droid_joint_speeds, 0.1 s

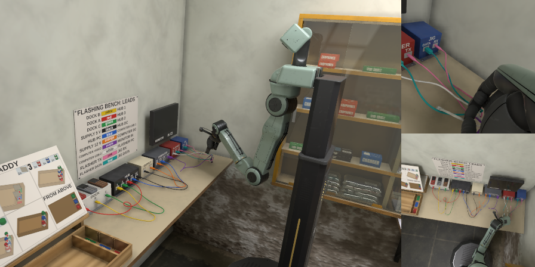R joints 13 5 125 -24 -97 52, 543 -169 109, 23 8 -97, 35 -94 0, 0, tips 23 48 128, 25 65 130, 8 54 76, -14 52 67. Torso joints 604. Base. Camera -286 1391 817, 47 -83 -31, -85 -51 7

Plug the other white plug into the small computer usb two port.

[0.00, -0.01, -0.01, 0.01, 0.04, -0.02, 1.00, 0.000, 0.000, 0.000, 0.000, 0.000, 0.000, 0.000, 0.000, 0.000, 0.000, 0.000, 0.000, 0.001, 0.000, 0.000, 0.00]
